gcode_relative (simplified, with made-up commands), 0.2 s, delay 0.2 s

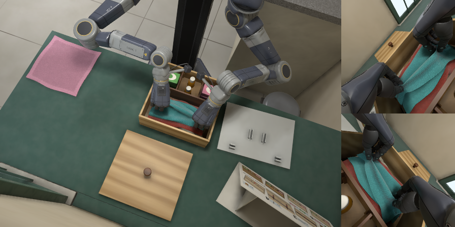R 457 34 59, -5 0 -100, 94 33 -5, 1, tips 14 34 126, 20 51 126, 4 50 127, -13 47 122, -27 49 109. L 476 190 67, -3 0 -100, -93 35 3, 1, tips 14 -37 126, 20 -52 126, 4 -52 126, -13 -47 122, -27 -49 110. Base. Camera 896 139 1130, -36 -6 -93, -32 94 7

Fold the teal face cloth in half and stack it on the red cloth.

T1 G91 G1 X5.1 Y-0.2 Z16.6 A-0.1 B-0.9 C0.2 S0.0
T2 G91 G1 X2.2 Y0.0 Z14.4 A0.2 B-0.4 C0.5 S0.0
